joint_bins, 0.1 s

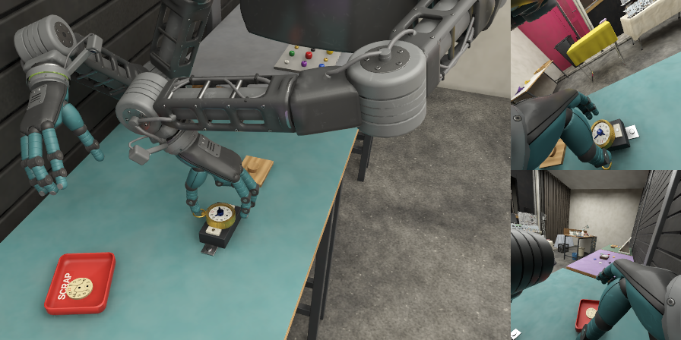R joints -1 16 22 130 55 -82 4, 467 -273 166, 19 50 -84, 95 10 28, 96, tips 15 -12 123, 21 106 124, 4 106 125, -13 107 122. L joints 79 -12 -101 75 92 -115 -164, 368 -85 54, 0 0 -100, 28 -96 0, 69, tips 16 -5 124, 24 -89 126, 6 -89 125, -10 -40 65. Torso joints 390. Base. Camera 956 187 660, -73 -26 -63, -33 94 0

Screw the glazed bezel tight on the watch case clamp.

128 128 128 128 128 128 128 255 128 128 128 128 128 128 128 128 128 128 128 128 132 135 133 139 134 129 142 186 128 128 128 128 128 128 128 128 128 128 128 128 128 128 128 128
